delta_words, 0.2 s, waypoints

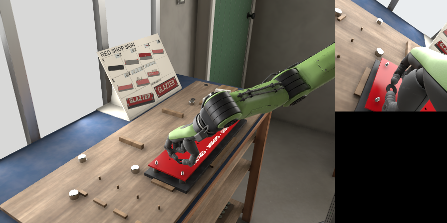R 40 499 667, -1 100 0, -76 0 65, 7, tips 17 31 107, 18 61 108, 7 45 63, -10 43 56. Base. Camera 579, 0 45 89, 100 -1 0

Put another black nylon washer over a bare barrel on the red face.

R left 1 away 1 tipaway 0 close 7t500506497i501494497r500500500 B491500504
